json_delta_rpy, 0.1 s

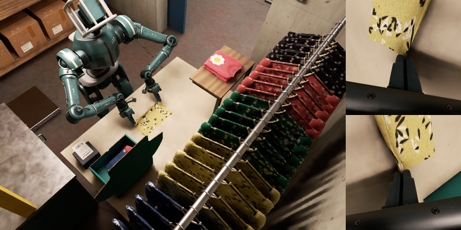R 421 -115 42, 56 1 -83, 83 0 56, 2. L 416 139 40, 55 1 -84, -84 -1 -55, 2. Base. Camera 1163 -617 1501, -34 42 -84, 75 66 3

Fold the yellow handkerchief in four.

{"right": {"position": {"x": -3.7, "y": 0.2, "z": -3.6}, "rotation": {"roll": 0.1, "pitch": -0.4, "yaw": 0.0}, "grip": 0.05}, "left": {"position": {"x": -3.6, "y": -0.4, "z": -3.3}, "rotation": {"roll": -0.2, "pitch": -0.3, "yaw": 0.0}, "grip": 0.05}}
